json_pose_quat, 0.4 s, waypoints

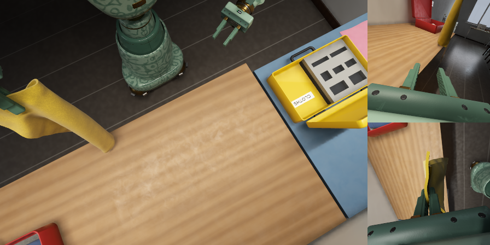R 517 -407 461, 26 -2 -97, -97 0 -26, 5. L 469 182 167, 34 -91 -25, -94 -35 0, 39. Base. Camera 797 -168 874, -17 10 -98, 51 86 -1
{"right": {"position": [0.517, -0.407, 0.461], "rotation": [0.086, -0.699, 0.703, -0.099], "gripper": 0.005}, "left": {"position": [0.469, 0.182, 0.167], "rotation": [0.349, 0.649, -0.451, 0.503], "gripper": 0.039}, "base": [0.000, 0.000, 0.000]}

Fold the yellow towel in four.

{"right": {"position": [0.519, -0.392, 0.449], "rotation": [0.084, -0.681, 0.720, -0.101], "gripper": 0.003}, "left": {"position": [0.469, 0.182, 0.168]}}
